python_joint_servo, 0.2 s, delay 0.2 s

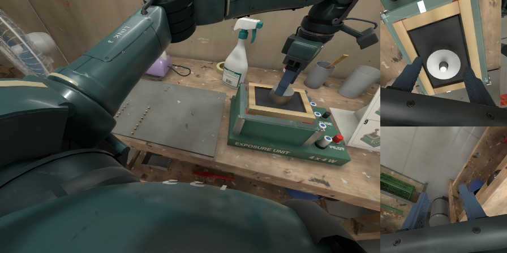R joints 105 92 -85 132 -77 106 -109, 289 -366 163, 1 -1 -100, 49 87 -1, 50. L joints 103 12 -90 67 -79 97 -42, 534 41 185, 0 0 -100, -99 13 0, 68. Torso joints 387. Base. Head 36 50. Camera 92 45 430, 52 38 -77, 59 -81 0
right.servo_j([1.840, 1.603, -1.482, 2.296, -1.349, 1.844, -1.910])
right.gripper.move(0.050)
left.servo_j([1.799, 0.211, -1.575, 1.171, -1.385, 1.699, -0.730])
left.gripper.move(0.068)
torso.move(0.387)
base.move(0.000, 0.000, 0.000)
head.move(0.628, 0.874)

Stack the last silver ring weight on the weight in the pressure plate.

right.servo_j([1.841, 1.601, -1.481, 2.297, -1.348, 1.845, -1.908])
left.servo_j([1.893, 0.360, -1.515, 1.329, -1.315, 1.806, -0.694])
head.move(0.625, 0.874)
